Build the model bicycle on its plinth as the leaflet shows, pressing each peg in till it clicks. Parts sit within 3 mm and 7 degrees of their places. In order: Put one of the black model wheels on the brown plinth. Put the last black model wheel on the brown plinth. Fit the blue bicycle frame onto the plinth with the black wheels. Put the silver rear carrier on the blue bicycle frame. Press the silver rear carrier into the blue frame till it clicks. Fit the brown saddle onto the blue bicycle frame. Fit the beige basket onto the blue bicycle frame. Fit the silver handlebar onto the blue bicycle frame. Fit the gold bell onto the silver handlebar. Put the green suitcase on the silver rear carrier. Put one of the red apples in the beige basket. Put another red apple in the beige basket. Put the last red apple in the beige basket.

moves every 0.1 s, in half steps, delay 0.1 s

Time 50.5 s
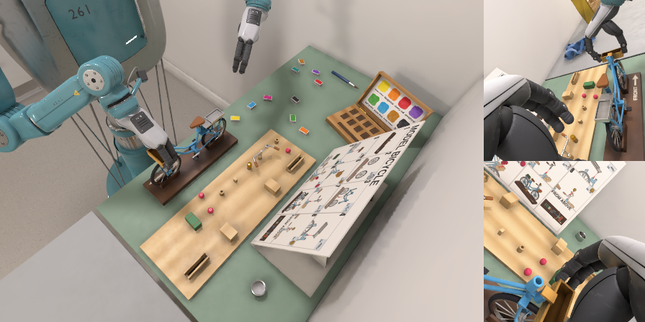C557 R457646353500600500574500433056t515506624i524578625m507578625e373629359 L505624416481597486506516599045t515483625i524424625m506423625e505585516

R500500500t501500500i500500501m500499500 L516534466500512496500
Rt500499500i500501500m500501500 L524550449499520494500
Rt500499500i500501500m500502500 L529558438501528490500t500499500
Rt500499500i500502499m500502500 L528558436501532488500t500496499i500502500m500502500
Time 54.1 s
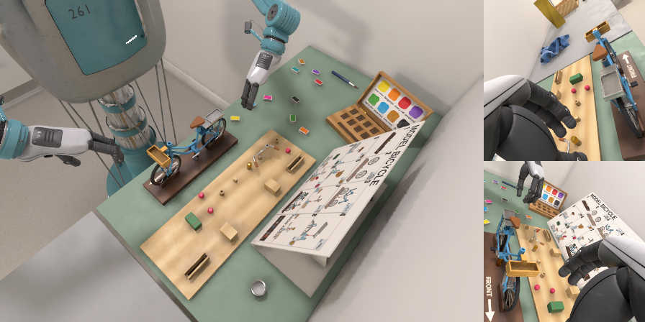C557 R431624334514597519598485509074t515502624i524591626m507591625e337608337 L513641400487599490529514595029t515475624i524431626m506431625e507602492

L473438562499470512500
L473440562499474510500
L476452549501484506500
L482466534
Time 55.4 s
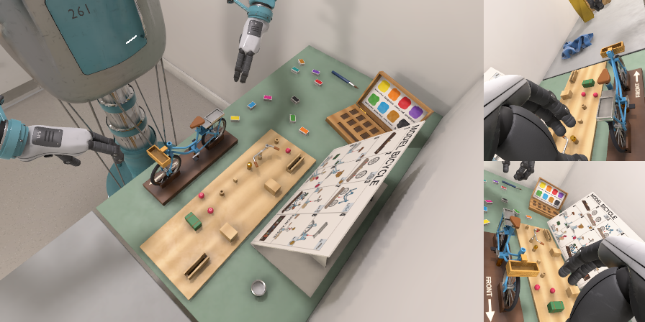C557 R431624335513597518598485509074t515502624i524591626m507591625e337608337 L507630409483598487509515598035t515478624i524429626m506428626e506594508

L513562426503512490500
L513562424502514488500
L513562424504514487500
L515562424504514487500
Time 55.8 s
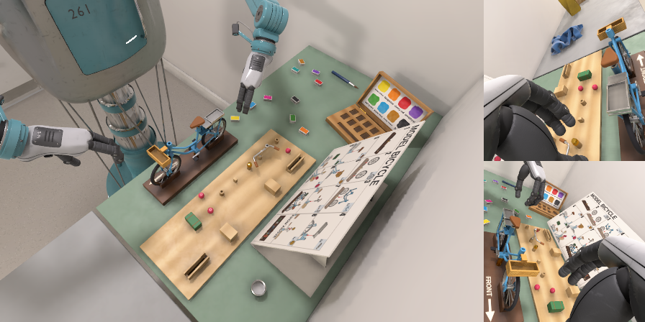C557 R431624335513597518598485509074t515502624i524591626m507591625e337608337 L510644393489599491520511597036t515479624i524428626m506428626e506604490

L515562426502512488500
L513564428501510490500
L512564434501510492500
L511558446501506494500
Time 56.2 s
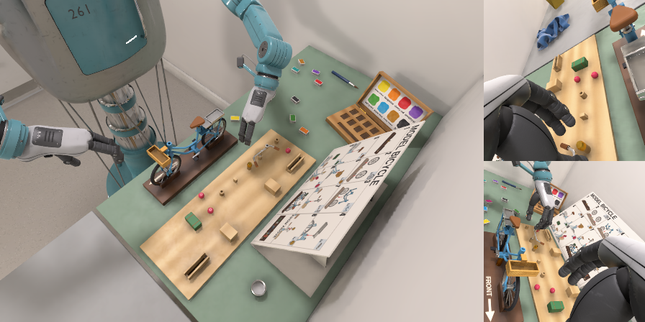C557 R431624334513597518598485509074t515502624i524591626m507591625e337608337 L513657377495600495530507595036t515479624i524428626m506428626e504609470

L509550463
L506542481
L501536494
L501522496
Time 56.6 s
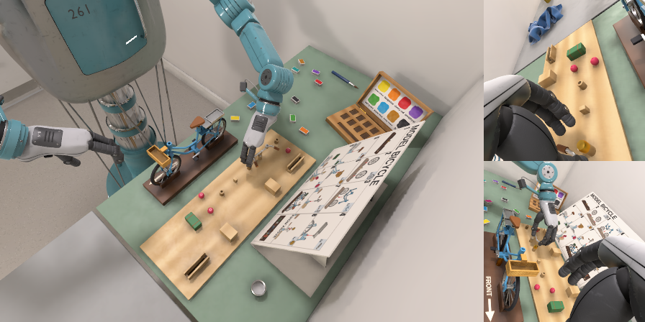C557 R431624334513597518598485509074t515502624i524591626m507591625e337608337 L515668369497600496533505594036t515479624i524428626m506428626e501610458

L503506492
L505500489
L504500487
L506500487
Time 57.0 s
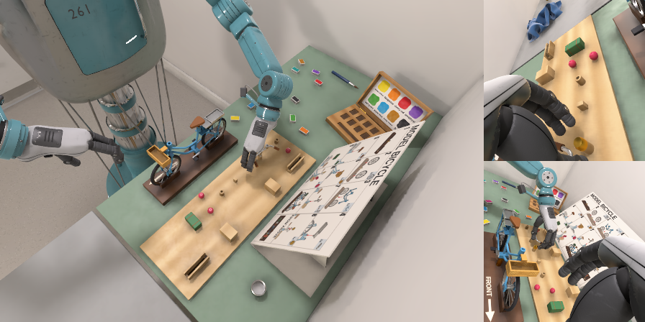C557 R431624334514597519598485509074t515502624i524591626m507591625e337608337 L515671367498600495533505594036t515479624i524428626m506428626e500610455

L509500489
L513500490
L513498490
L513498492
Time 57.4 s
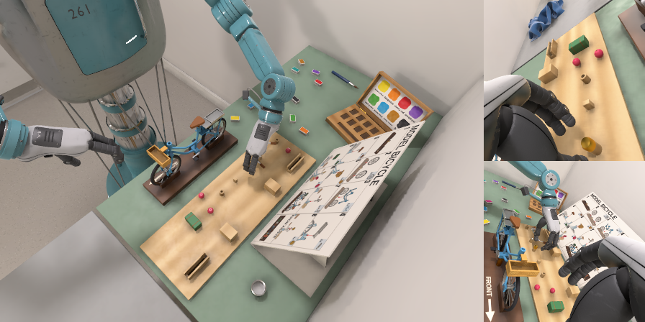C557 R431624334514597519598485509074t515502624i524591626m507591625e337608337 L517671365498600495533505594036t515479624i524428626m506428626e499609451

L514500496
L516500498
L516500500
L514500500
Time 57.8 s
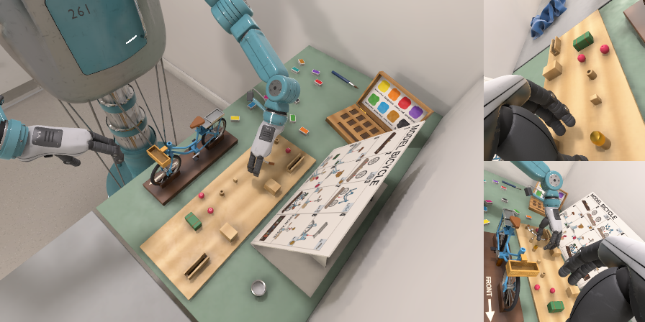C557 R431624334514597519598485509074t515502624i524591626m507591625e337608337 L520671364498600495532505594036t515479624i524428626m506428626e500607448

L512500502
L510500503
L508498503
L504492501
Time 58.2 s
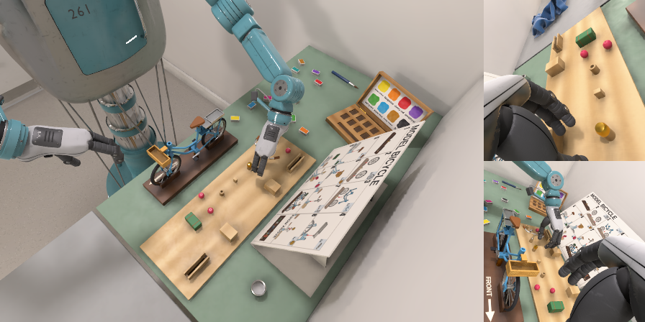C557 R431624334514597519598485509074t515502624i524591626m507591625e337608337 L523671364498600495532505594036t515479624i524428626m506428626e500606447

L500484502500502500500
L499476504500510500500
L499472510498518500500
L501474522498524500500
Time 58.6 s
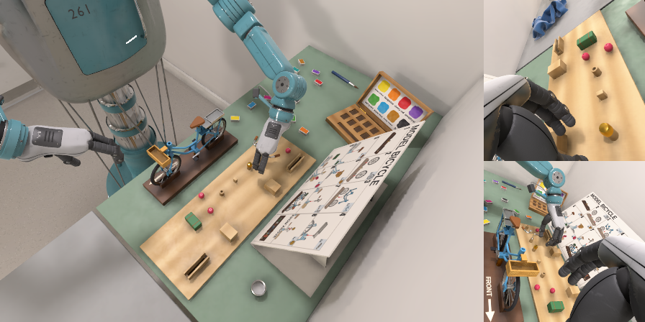C557 R431624334514597519598485509074t515502624i524591626m507591625e337608337 L523668365498600495535505593036t515479624i524428626m506428626e501605448

L500480534498530500500
L503490540498532500500
L501500540498530500500
L502506536500528500500
